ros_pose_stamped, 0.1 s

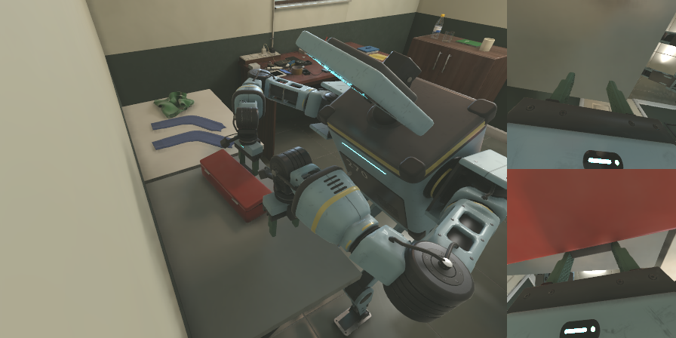R 394 -300 82, 0 0 -100, 16 -99 0, 70. L 453 36 143, 0 -1 -100, -100 1 0, 60. Base. Camera 730 408 719, -35 -69 -64, -89 46 -1
right_pose: {position: {x: 0.3939, y: -0.2997, z: 0.0819}, orientation: {x: 0.997, y: 0.081, z: 0.000, w: 0.002}}
right_gripper: {position: 0.0700}
left_pose: {position: {x: 0.4528, y: 0.0363, z: 0.1426}, orientation: {x: 0.702, y: -0.712, z: 0.003, w: 0.001}}
left_gripper: {position: 0.0598}
base: {forward: 0.0000, left: 0.0000, turn_left: 0.000}

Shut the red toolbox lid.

right_pose: {position: {x: 0.3940, y: -0.2996, z: 0.0759}, orientation: {x: 0.997, y: 0.082, z: -0.002, w: 0.005}}
right_gripper: {position: 0.0650}
left_pose: {position: {x: 0.4530, y: 0.0362, z: 0.1424}, orientation: {x: 0.702, y: -0.712, z: 0.003, w: 0.001}}
base: {forward: 0.0001, left: 0.0000, turn_left: 0.000}
